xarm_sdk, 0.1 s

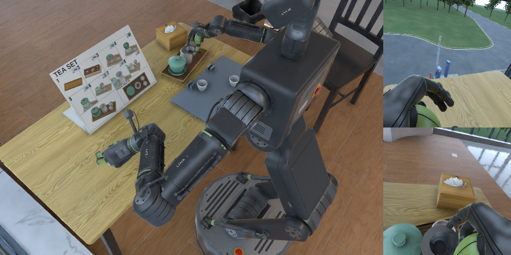R 596 -283 120, 18 33 -93, 87 -49 -1, 41, tips 15 8 124, 15 84 125, 6 45 62, -10 42 56, -22 42 51. L 442 402 155, 71 -4 -70, -6 -100 0, 31, tips 15 -24 124, 24 -70 125, 6 -70 125, -10 -40 66, -21 -39 60. Base. Camera -215 751 1158, 38 -49 -78, -78 -62 1
right.set_servo_cartesian([596.1, -282.9, 119.6, -179.6, -21.8, 60.6])
right.set_gripper_position(367)
right.move_thumb(15.4, 8.4, 124.2)
right.move_index(15.4, 84.4, 125.4)
right.move_middle(6.0, 45.4, 62.5)
right.move_ring(-10.0, 42.2, 56.0)
right.move_little(-21.8, 41.8, 50.8)
left.set_servo_cartesian([441.9, 402.2, 154.7, -179.7, -45.4, -3.8])
left.set_gripper_position(272)
left.move_thumb(15.0, -24.0, 124.2)
left.move_index(23.6, -69.6, 125.3)
left.move_middle(6.1, -69.7, 125.0)
left.move_ring(-9.8, -40.4, 65.8)
left.move_little(-21.5, -39.4, 59.5)
base.move(0.0, 0.0, 0.0)

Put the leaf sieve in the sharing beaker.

right.set_servo_cartesian([624.6, -297.3, 119.3, -180.1, -21.6, 54.8])
right.set_gripper_position(231)
right.move_thumb(16.1, 19.8, 123.6)
right.move_index(15.8, 73.8, 125.5)
right.move_middle(6.0, 45.4, 62.4)
right.move_ring(-10.1, 42.4, 55.8)
right.move_little(-21.3, 41.3, 51.6)
left.set_servo_cartesian([441.9, 402.2, 154.6, -179.7, -45.4, -3.8])
left.set_gripper_position(273)
left.move_thumb(14.7, -23.6, 124.1)
left.move_index(23.6, -69.5, 125.3)
left.move_middle(6.6, -69.6, 125.0)
left.move_ring(-9.9, -40.5, 65.4)
left.move_little(-21.3, -39.5, 59.7)
